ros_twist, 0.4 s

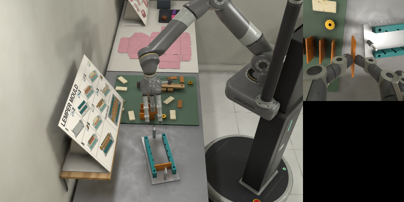R 350 483 159, -10 2 -100, -72 69 9, 0, tips 0 -12 176, 30 106 171, 0 10 178, -30 101 174. Base. Camera -472 1307 1269, 52 -52 -68, -72 -70 -2

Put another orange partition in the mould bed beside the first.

twist: {linear: {x: -0.214, y: 0.162, z: -0.007}, angular: {x: -0.08, y: 0.07, z: 0.20}}
gripper: {position: 0.000}
thumb: {thumb_x: 0.000, thumb_y: 0.000, thumb_z: 0.000}
index: {index_x: 0.000, index_y: 0.000, index_z: 0.000}
middle: {middle_x: 0.000, middle_y: 0.000, middle_z: 0.000}
ring: {ring_x: 0.000, ring_y: 0.000, ring_z: 0.000}
cmd_vel: {linear: {x: 0.000, y: 0.000}, angular: {z: 0.000}}
